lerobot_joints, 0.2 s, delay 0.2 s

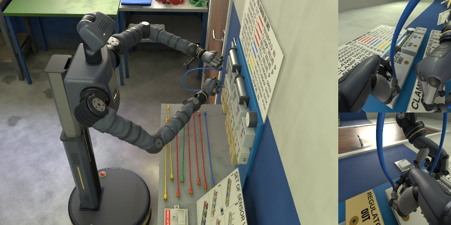R joints 46 -3 -59 69 -32 -4 33, 639 229 1047, 79 45 -41, -4 70 71, 0, tips 18 36 106, 19 54 107, 7 44 67, -10 41 59, -21 40 53. L joints 68 66 -76 97 21 21 24, 641 217 1164, 82 -40 -40, 0 71 -71, 0, tips 19 -38 105, 20 -54 107, 7 -44 67, -10 -41 60, -21 -40 55. Torso joints 759. Base. Camera 407 -1213 2197, -2 73 -68, 100 4 1
{"right_j1.pos": 46.0, "right_j2.pos": -3.3, "right_j3.pos": -59.1, "right_j4.pos": 68.7, "right_j5.pos": -32.0, "right_j6.pos": -3.9, "right_j7.pos": 33.4, "right_grip.pos": 0, "right_thumb_x.pos": 17.7, "right_thumb_y.pos": 36.3, "right_thumb_z.pos": 106.1, "right_index_x.pos": 19.0, "right_index_y.pos": 53.9, "right_index_z.pos": 106.5, "right_middle_x.pos": 6.6, "right_middle_y.pos": 43.9, "right_middle_z.pos": 66.6, "right_ring_x.pos": -9.9, "right_ring_y.pos": 40.5, "right_ring_z.pos": 58.8, "right_little_x.pos": -21.2, "right_little_y.pos": 39.9, "right_little_z.pos": 53.2, "left_j1.pos": 67.9, "left_j2.pos": 65.7, "left_j3.pos": -75.6, "left_j4.pos": 96.9, "left_j5.pos": 21.2, "left_j6.pos": 21.1, "left_j7.pos": 23.7, "left_grip.pos": 0, "left_thumb_x.pos": 18.5, "left_thumb_y.pos": -37.6, "left_thumb_z.pos": 104.9, "left_index_x.pos": 19.7, "left_index_y.pos": -53.6, "left_index_z.pos": 106.8, "left_middle_x.pos": 6.6, "left_middle_y.pos": -43.6, "left_middle_z.pos": 67.4, "left_ring_x.pos": -9.5, "left_ring_y.pos": -41.2, "left_ring_z.pos": 60.3, "left_little_x.pos": -21.2, "left_little_y.pos": -40.2, "left_little_z.pos": 54.9, "t1.pos": 758.7, "forward.pos": 0.0, "left.pos": 0.0, "turn_left.pos": 0.0}

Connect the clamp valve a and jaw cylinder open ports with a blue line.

{"right_j1.pos": 47.0, "right_j2.pos": -5.2, "right_j3.pos": -56.5, "right_j4.pos": 63.0, "right_j5.pos": -32.7, "right_j6.pos": 0.3, "right_j7.pos": 32.9, "right_grip.pos": 0, "right_thumb_x.pos": 17.9, "right_thumb_y.pos": 40.0, "right_thumb_z.pos": 104.6, "right_index_x.pos": 19.2, "right_index_y.pos": 52.2, "right_index_z.pos": 106.3, "right_middle_x.pos": 6.6, "right_middle_y.pos": 43.9, "right_middle_z.pos": 65.4, "right_ring_x.pos": -9.9, "right_ring_y.pos": 42.3, "right_ring_z.pos": 58.2, "right_little_x.pos": -21.3, "right_little_y.pos": 40.1, "right_little_z.pos": 53.4, "left_j1.pos": 68.8, "left_j2.pos": 64.3, "left_j3.pos": -76.4, "left_j4.pos": 94.4, "left_j5.pos": 20.3, "left_j6.pos": 21.9, "left_j7.pos": 24.6, "left_grip.pos": 0, "left_thumb_x.pos": 18.1, "left_thumb_y.pos": -40.2, "left_thumb_z.pos": 104.3, "left_index_x.pos": 19.6, "left_index_y.pos": -50.1, "left_index_z.pos": 105.3, "left_middle_x.pos": 6.6, "left_middle_y.pos": -44.6, "left_middle_z.pos": 64.0, "left_ring_x.pos": -10.5, "left_ring_y.pos": -41.7, "left_ring_z.pos": 57.4, "left_little_x.pos": -21.1, "left_little_y.pos": -40.6, "left_little_z.pos": 52.3, "t1.pos": 758.8, "forward.pos": -0.3, "left.pos": 0.0, "turn_left.pos": 0.1}
